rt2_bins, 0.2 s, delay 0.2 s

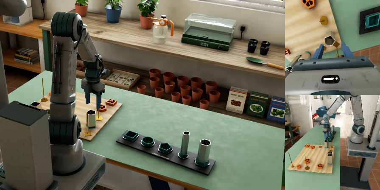R 422 83 149, 0 0 -100, -22 -97 0, 59. Base. Camera -868 -679 1047, 81 32 -49, 40 -91 6

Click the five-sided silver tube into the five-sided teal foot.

0 128 129 124 128 128 128 118 128 128 128
